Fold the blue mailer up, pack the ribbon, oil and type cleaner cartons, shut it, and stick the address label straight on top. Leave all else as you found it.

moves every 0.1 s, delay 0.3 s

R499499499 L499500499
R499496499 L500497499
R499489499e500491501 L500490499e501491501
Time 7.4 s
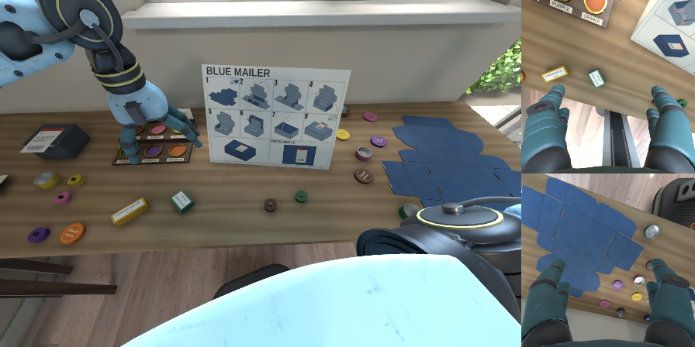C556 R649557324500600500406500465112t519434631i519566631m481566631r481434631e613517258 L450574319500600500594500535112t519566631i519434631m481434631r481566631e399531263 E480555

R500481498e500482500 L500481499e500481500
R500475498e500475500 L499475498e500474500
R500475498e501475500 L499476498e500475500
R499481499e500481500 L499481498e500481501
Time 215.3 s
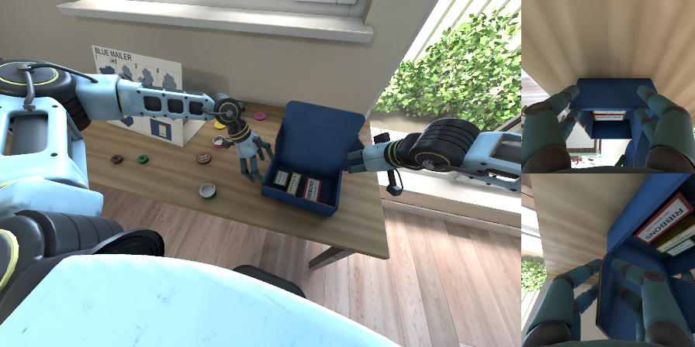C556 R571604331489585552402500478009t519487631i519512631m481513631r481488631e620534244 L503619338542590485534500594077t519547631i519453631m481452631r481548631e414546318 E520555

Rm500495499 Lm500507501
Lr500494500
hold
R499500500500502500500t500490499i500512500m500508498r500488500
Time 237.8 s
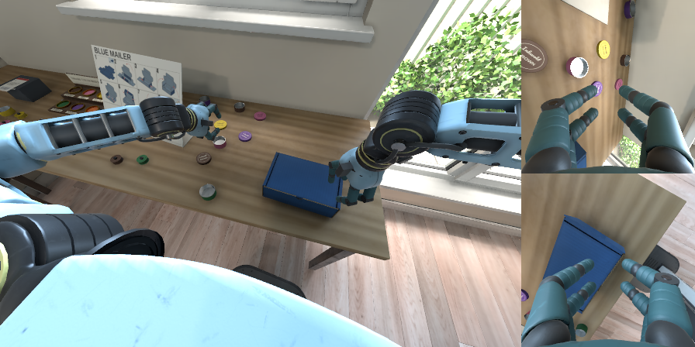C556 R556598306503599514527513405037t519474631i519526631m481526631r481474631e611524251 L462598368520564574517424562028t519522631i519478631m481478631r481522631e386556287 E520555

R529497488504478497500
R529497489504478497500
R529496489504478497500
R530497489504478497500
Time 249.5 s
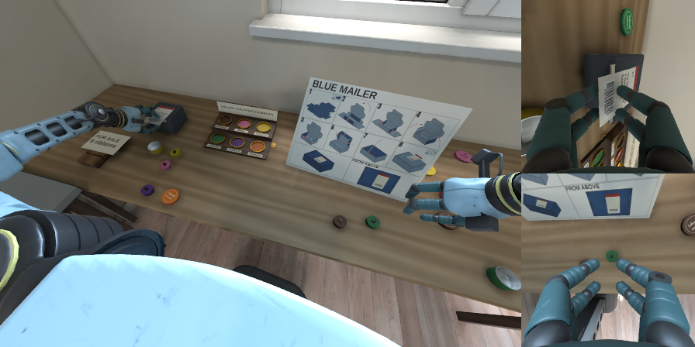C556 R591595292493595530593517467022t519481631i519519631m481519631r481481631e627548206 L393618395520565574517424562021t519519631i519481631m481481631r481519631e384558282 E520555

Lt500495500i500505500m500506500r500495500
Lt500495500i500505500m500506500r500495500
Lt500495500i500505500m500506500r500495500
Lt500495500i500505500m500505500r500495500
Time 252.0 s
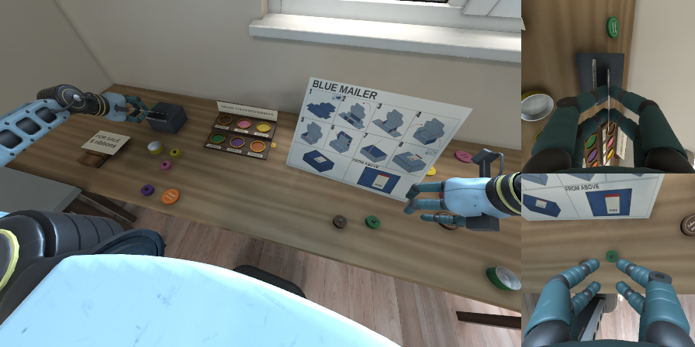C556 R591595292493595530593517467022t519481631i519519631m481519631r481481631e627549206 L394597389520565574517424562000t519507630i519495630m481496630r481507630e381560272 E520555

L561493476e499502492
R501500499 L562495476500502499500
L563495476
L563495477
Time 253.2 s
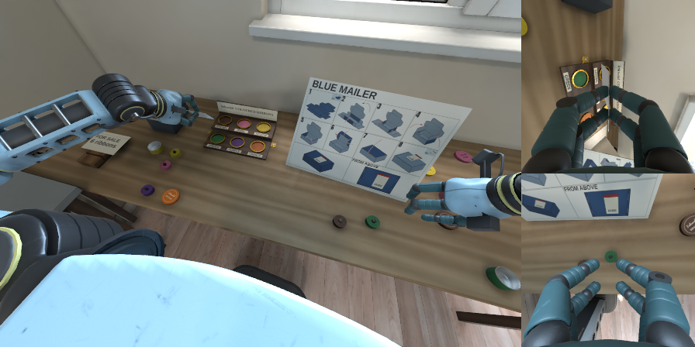C556 R592595292493595530593517467022t519481631i519519631m481519631r481481631e627549206 L455588369523564573519423561000t519506630i519495630m481495630r481507630e383556280 E520555

L564495486e536481552
R500500499 L562495480e539479548
L560495474
L558496469
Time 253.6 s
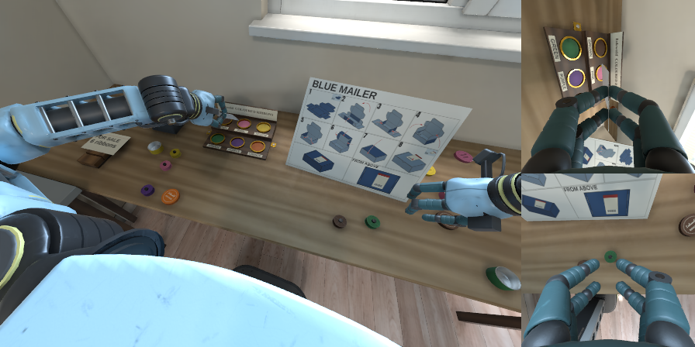C556 R592595292493595530593517467022t519481631i519519631m481519631r481481631e627549206 L475587366523564573520424561000t519506630i519495630m481495630r481507630e393551299 E520555

L556496465500501499500
R501500499 L554496463
L552496461500502500500e558484528
L550495458
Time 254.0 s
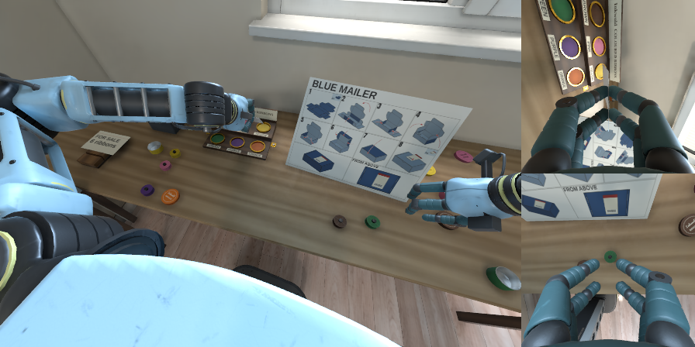C556 R592595292493595530593517467022t519481631i519519631m481519631r481481631e626549206 L496585357524564573520423561000t519506630i519495630m481495630r481507630e409544314 E520555

L549495456500502500500
L546495452
R500499500 L542495451
L537496451
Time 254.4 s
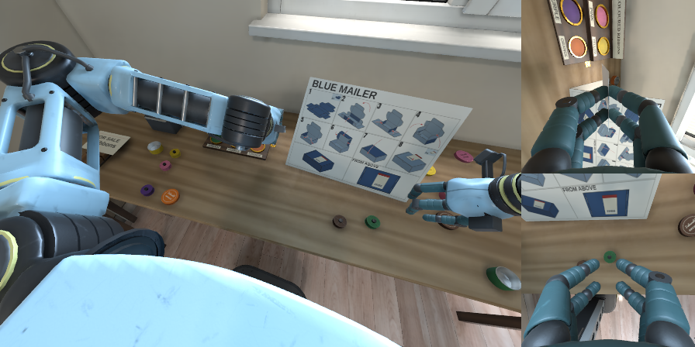C556 R592595292493595530593517467022t519481631i519519631m481519631r481481631e626549206 L514584344525564573521423560000t519506630i519495630m481495630r481507630e430539323 E520555

L533496456e556491498
L524497467500502500500
L514497479
L505499490
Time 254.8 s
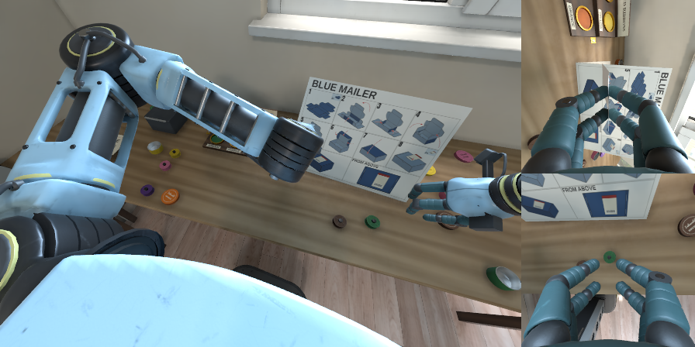C556 R593595292493595530593517467022t519481631i519519631m481519631r481481631e626549206 L529582327525564572521423560000t519506630i519495630m481495630r481507630e451537325 E520555

hold
L499500499499500499500
Li500511495m500511495r500485492
hold
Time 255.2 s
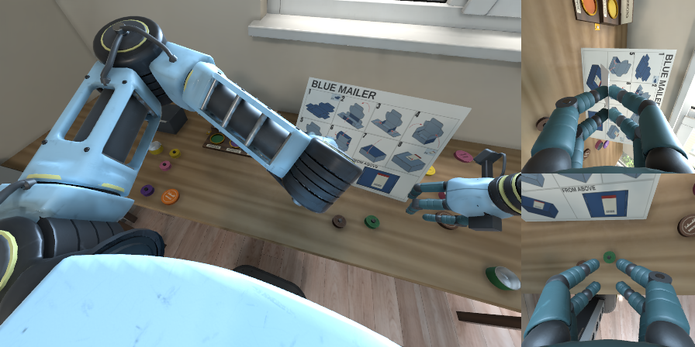C556 R593595293493595530593518467022t519481631i519519631m481519631r481481631e626549206 L534582320526564572523423560000t519506630i519495630m481495630r481507630e458535324 E520555

hold
hold
R498499499 L497499500
R497499500 L497500501
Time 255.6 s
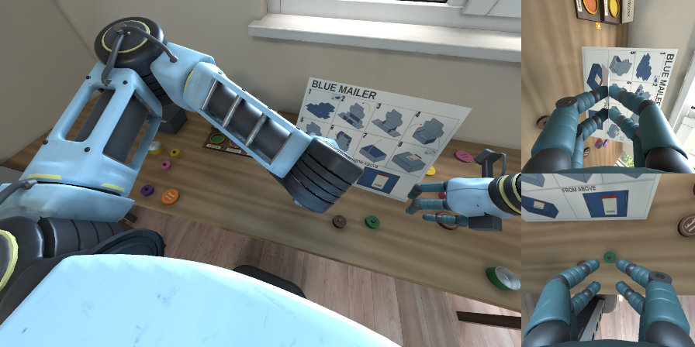C556 R593595292493595530593518467022t519481631i519519631m481519631r481481631e626549206 L534582320527565572522424561000t519506630i519495630m481495630r481507630e457536324 E520555

L497500500
R498499500 L498500500
hold
R499499499
hold
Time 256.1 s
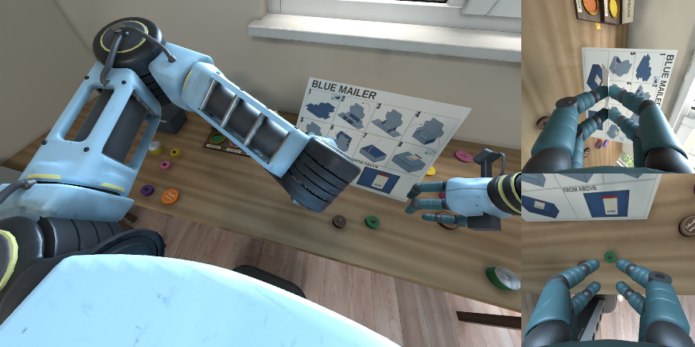C556 R592595293493595530593518467022t519481631i519519631m481519631r481481631e626549206 L534582320527565572522424561000t519506630i519495630m481495630r481507630e457536324 E520555

hold
B500497500
B500492500
B501486500
B501481500
B501477500
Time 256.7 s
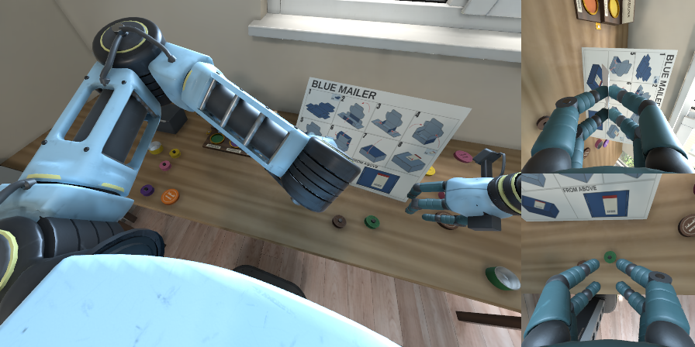C556 R592595292493595530593517467022t519481631i519519631m481519631r481481631e627549206 L534582320527565572522424561000t519506630i519495630m481495630r481507630e458536324 E520555

B501473499
B501468499
B502463499
B502459500
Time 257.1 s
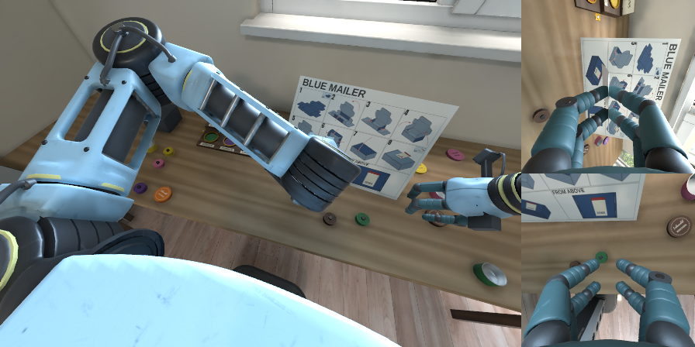C556 R592595292493595530593518467022t519481631i519519631m481519631r481481631e626549206 L534582320527565572522424561000t519506630i519495630m481495630r481507630e457536324 E520555

B502455500
B502451500
B502448499
B502445499
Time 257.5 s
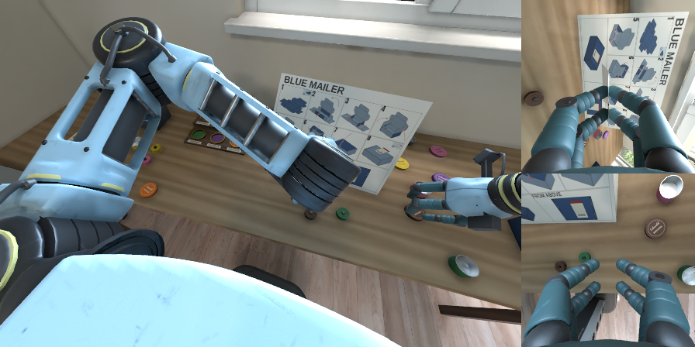C556 R592595292493595530593518467022t519481631i519519631m481519631r481481631e626549206 L534582320527565572522424561000t519506630i519495630m481495630r481507630e457536324 E520555

B503442499
B503438499
B503436499
B503434499
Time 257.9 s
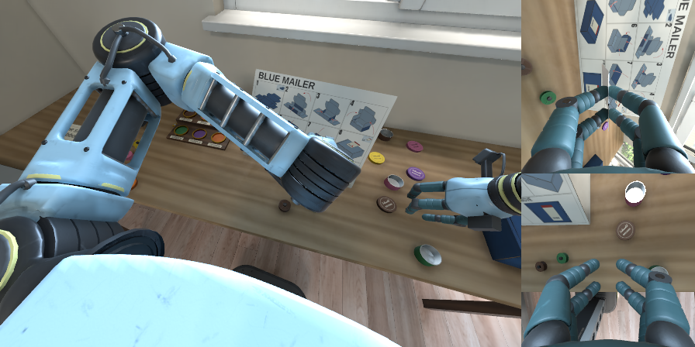C556 R592595293493595530593518467022t519481631i519519631m481519631r481481631e624549207 L534582320527564572522424561000t519506630i519495630m481495630r481507630e454536325 E520555

B503432499
B503430499
B503429500
B503429500
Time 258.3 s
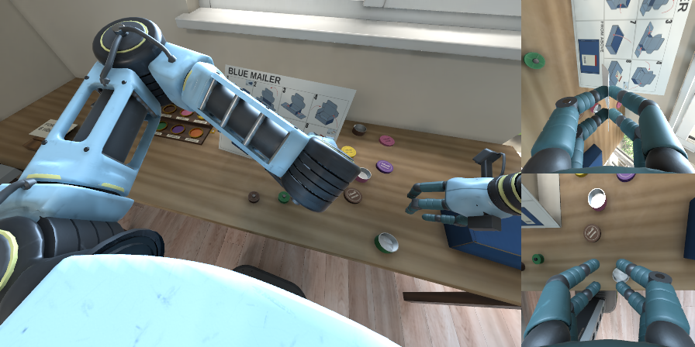C556 R592595292493595530593518467022t519481631i519519631m481519631r481481631e626549206 L534582320527565572522424561000t519506630i519495630m481495630r481507630e457536324 E520555

B503428499
B503428499
Li500510496r500484491 B503428499
B503428499
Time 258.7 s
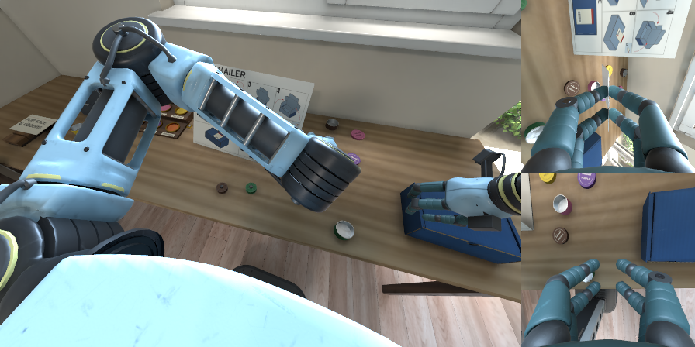C556 R592595293493595530593518467022t519481631i519519631m481519631r481481631e626549206 L534582320527565572522424561000t519506630i519495630m481495630r481507630e457536324 E520555

B503429499
B503430499
B503432499
B503434499
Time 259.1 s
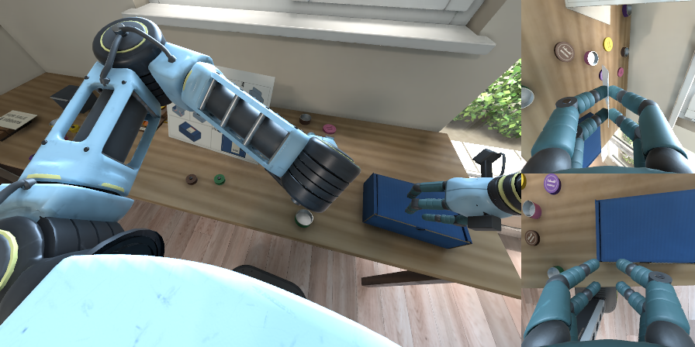C556 R592595293493595530593518467022t519481631i519519631m481519631r481481631e623549207 L534582321527565572522424561000t519506630i519494630m481495630r481507630e453536325 E520555

B503436499
B503438499
B503441500
B502445500
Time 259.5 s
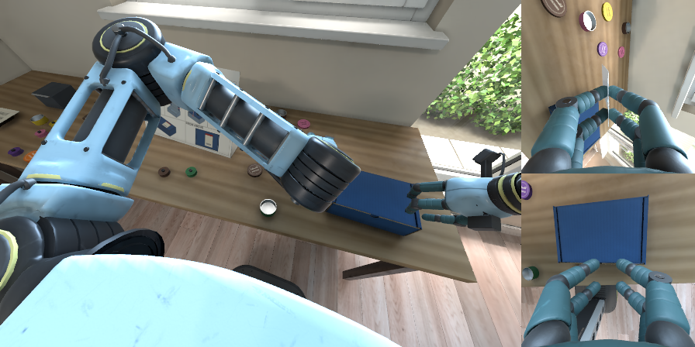C556 R592595293493595530593518467022t519481631i519519631m481519631r481481631e623549207 L533582321527565572522424561000t519506630i519494630m481495630r481507630e453536325 E520555

B502448499
B502451499
B502455500
B502459500
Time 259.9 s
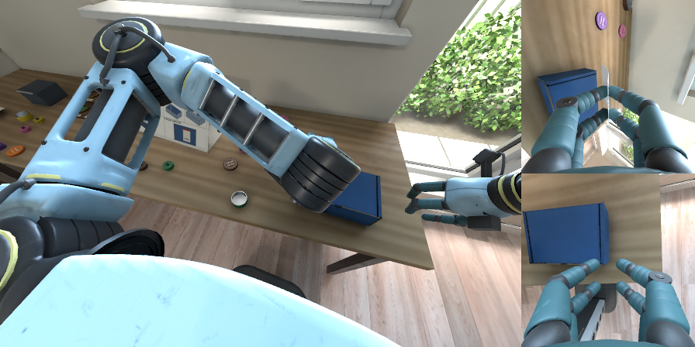C556 R592595293493595530593518467022t519481631i519519631m481519631r481481631e624549207 L533582321527565572522424561000t519506630i519494630m481495630r481507630e454536325 E520555

B502463499
B502468499
B501473500
B501477500
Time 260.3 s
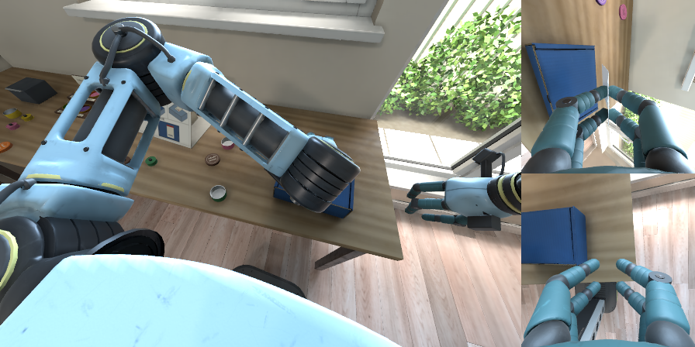C556 R592595293493595530593518467022t519481631i519519631m481519631r481481631e626549206 L533582321527565572522424561000t519506630i519494630m481495630r481507630e456536324 E520555

B501482500
B501487500
B500492500
hold
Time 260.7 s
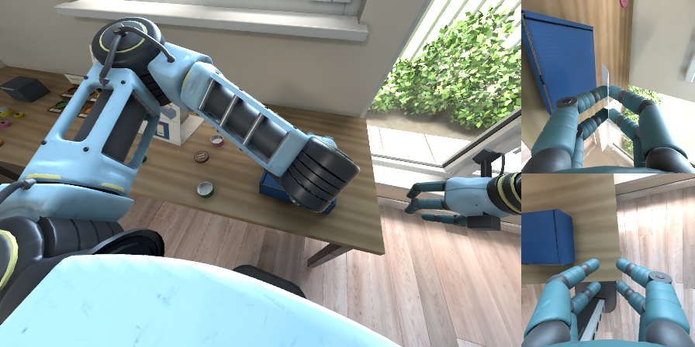C556 R592595293493595530593518467022t519481631i519519631m481519631r481481631e625549207 L533582321527565572522424561000t519506630i519494630m481495630r481507630e455536325 E520555

hold
hold
hold
hold
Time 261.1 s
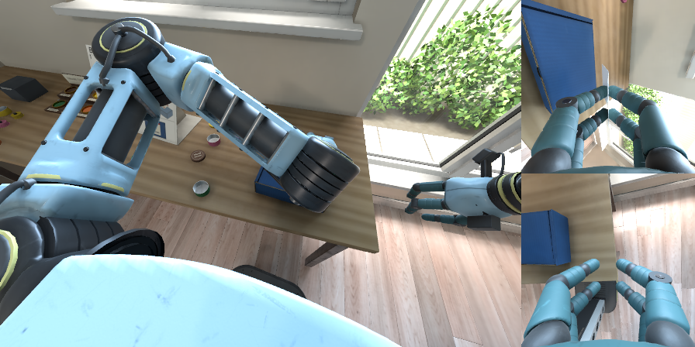C556 R592595293493595530593518467022t519481631i519519631m481519631r481481631e626549206 L533582321527565572522424561000t519506630i519494630m481495630r481507630e457536324 E520555

hold
hold
hold
R487501512498500499500 L493518508501500501500
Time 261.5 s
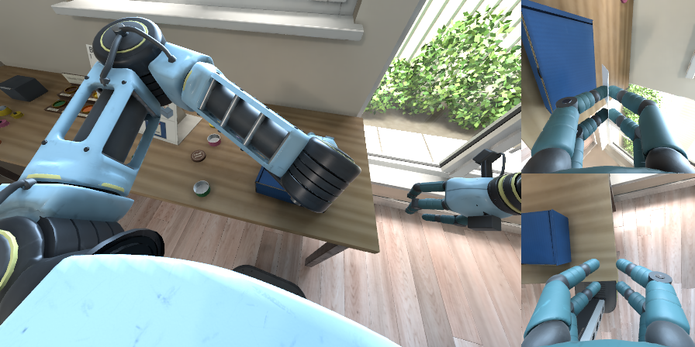C556 R592595293493595530593518467022t519481631i519519631m481519631r481481631e626549206 L534582320527565572522424561000t519506630i519494630m481495630r481507630e457536324 E520555

R475503524496500499500 L489536517501500502500
R466504534495499499500 L488547523
R463504537495499499500 L489543523500501501500
R463504537495499498500 L494531516
R463504535495500498500e480473562 L498521510
